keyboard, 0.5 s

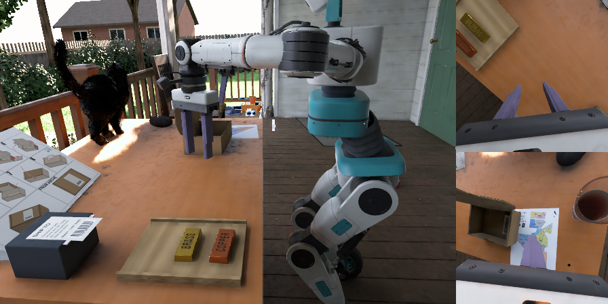R -44 274 1431, -20 93 -32, 14 35 93, 0. L -92 289 794, 0 100 1, -76 0 65, 59. Base. Camera 413, -2 35 94, 100 5 0

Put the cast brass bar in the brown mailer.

L> a2 f1 s119 q16
